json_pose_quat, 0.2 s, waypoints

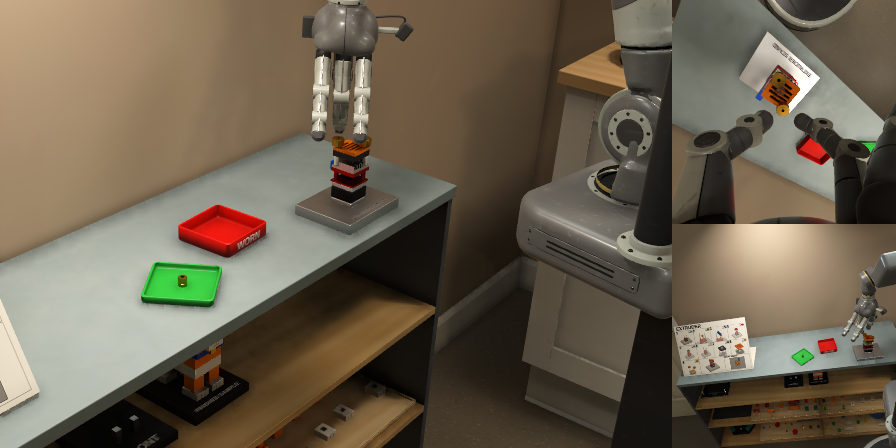R 457 240 167, -3 3 -100, -72 70 4, 25, tips 0 -25 176, 30 123 159, 0 23 178, -30 122 159. Camera -645 1317 757, 64 -63 -45, -68 -73 6
{"arm": {"position": [0.457, 0.240, 0.167], "rotation": [0.010, 0.389, -0.921, -0.020], "gripper": 0.025, "thumb": [0.000, -0.025, 0.176], "index": [0.030, 0.123, 0.159], "middle": [0.000, 0.023, 0.178], "ring": [-0.030, 0.122, 0.159]}}

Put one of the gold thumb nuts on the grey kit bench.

{"arm": {"position": [0.457, 0.240, 0.159], "thumb": [0.000, -0.026, 0.176], "index": [0.030, 0.125, 0.156], "ring": [-0.030, 0.125, 0.156]}}
